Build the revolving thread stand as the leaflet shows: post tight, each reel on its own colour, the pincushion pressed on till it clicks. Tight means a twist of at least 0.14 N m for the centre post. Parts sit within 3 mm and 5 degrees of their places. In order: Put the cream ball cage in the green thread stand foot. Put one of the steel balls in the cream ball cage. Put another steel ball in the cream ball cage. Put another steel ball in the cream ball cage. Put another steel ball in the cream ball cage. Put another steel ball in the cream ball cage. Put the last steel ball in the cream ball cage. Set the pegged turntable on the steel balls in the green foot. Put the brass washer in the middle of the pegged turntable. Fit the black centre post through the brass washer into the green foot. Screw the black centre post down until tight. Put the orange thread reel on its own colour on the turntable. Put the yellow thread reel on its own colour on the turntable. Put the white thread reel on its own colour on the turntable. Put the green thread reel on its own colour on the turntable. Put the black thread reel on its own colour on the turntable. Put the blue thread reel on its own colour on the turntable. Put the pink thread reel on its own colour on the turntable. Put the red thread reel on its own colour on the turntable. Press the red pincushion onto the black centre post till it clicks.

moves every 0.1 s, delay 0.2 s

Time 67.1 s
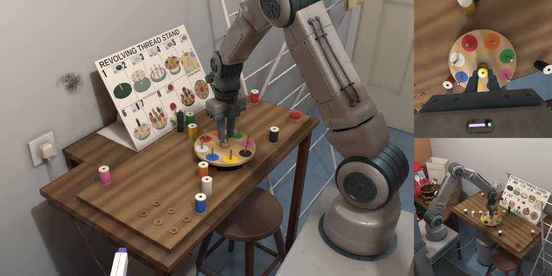C533 R513677527500600500581500558021e540559468

hold
R499501500
R499502500
R499504501
R500504500
R500504500
R500500500
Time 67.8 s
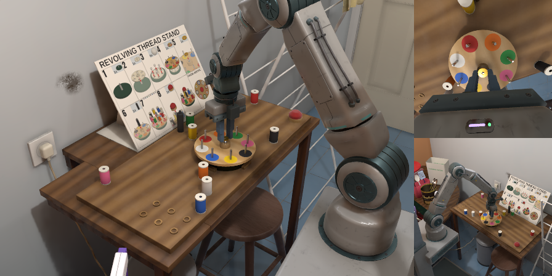C533 R513678527500600500581500558021e539560469

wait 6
R500502500
R500503500
R500504500
hold
hold
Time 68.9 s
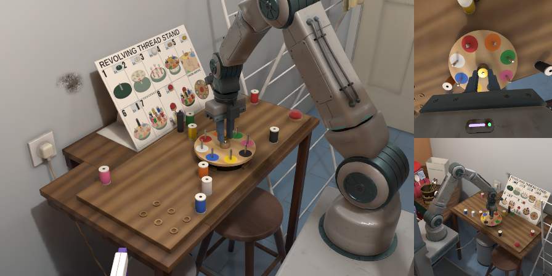C533 R513678527500600500581500558021e539560469

R501503500
R500503499
hold
R499503500500500500500
hold
R500503501
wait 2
R501503501
hold
R502503500
R502503499
R501503498
hold
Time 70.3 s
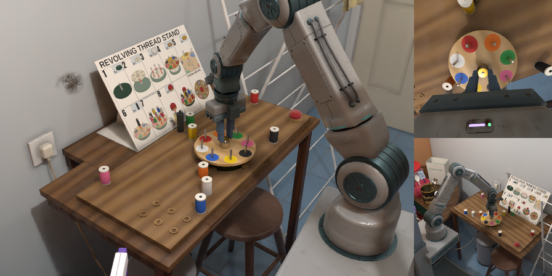C533 R513678527500600500581500558021e540560469

R500504498
R499503497
R498504497
R498503499
R499501500
R500501501
